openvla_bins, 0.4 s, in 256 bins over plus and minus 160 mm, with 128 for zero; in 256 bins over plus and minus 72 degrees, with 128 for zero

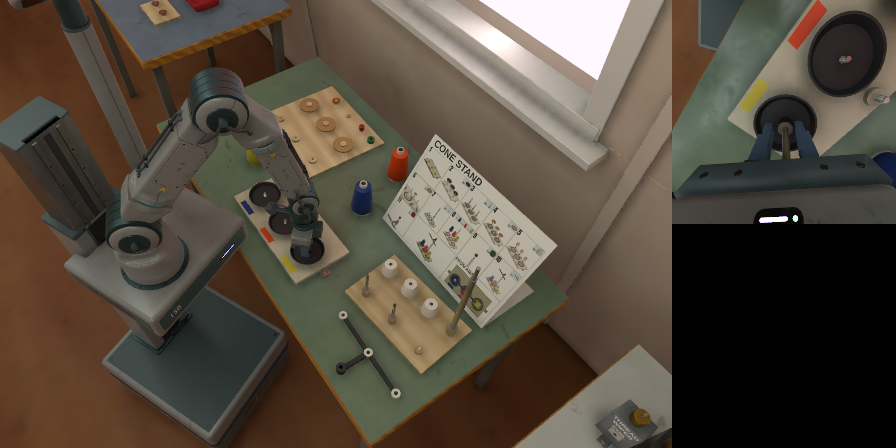R -79 62 1402, 0 57 82, 19 -81 56, 30. Base. Camera 1236, 0 -58 -82

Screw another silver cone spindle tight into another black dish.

128 114 106 128 112 105 70 128 128 128
